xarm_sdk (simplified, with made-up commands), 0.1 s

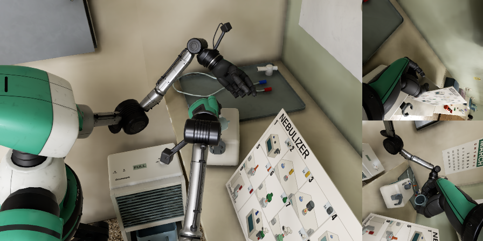R 514 64 249, 50 37 -79, -25 93 27, 19, tips 15 24 125, 16 69 125, 6 45 64, -10 43 57, -22 42 51. L 658 215 228, 20 -97 -11, -70 -22 68, 11, tips 16 -28 123, 16 -64 124, 6 -43 73, -10 -40 65, -21 -39 59. Base. Camera 363 -643 867, 8 77 -64, 99 -15 -7
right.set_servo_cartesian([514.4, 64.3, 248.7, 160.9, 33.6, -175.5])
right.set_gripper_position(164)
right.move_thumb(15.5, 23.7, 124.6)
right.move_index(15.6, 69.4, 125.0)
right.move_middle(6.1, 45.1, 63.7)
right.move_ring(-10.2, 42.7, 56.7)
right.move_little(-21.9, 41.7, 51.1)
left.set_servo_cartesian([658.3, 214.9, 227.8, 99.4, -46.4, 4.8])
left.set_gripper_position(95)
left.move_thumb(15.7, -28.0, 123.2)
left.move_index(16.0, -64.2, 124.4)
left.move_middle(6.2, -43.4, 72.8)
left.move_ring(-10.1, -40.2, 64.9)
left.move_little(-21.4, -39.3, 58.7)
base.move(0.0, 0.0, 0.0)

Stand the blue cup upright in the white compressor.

right.set_servo_cartesian([514.9, 67.6, 246.4, 157.8, 25.5, -182.6])
right.set_gripper_position(27)
right.move_thumb(16.1, 31.0, 123.4)
right.move_index(16.3, 62.7, 123.6)
right.move_middle(6.1, 44.9, 63.4)
right.move_ring(-10.7, 42.3, 56.2)
right.move_little(-21.5, 41.7, 51.1)
left.set_servo_cartesian([678.0, 258.7, 210.4, 110.3, -49.1, 3.2])
left.set_gripper_position(110)
left.move_thumb(14.7, -25.0, 124.2)
left.move_index(15.0, -68.2, 125.4)
left.move_middle(6.2, -43.4, 74.8)
left.move_ring(-9.8, -40.2, 65.3)
left.move_little(-21.4, -39.3, 59.7)
